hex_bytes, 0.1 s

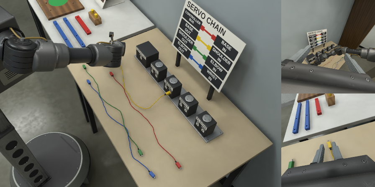R -205 1139 1248, -35 64 68, 89 0 46, 26. L -399 546 1114, 91 29 -29, -32 5 -95, 110. Camera 1199, 0 78 62, 100 0 0

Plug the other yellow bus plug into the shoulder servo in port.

80380080E81C8007EBC3C800800800800800800000
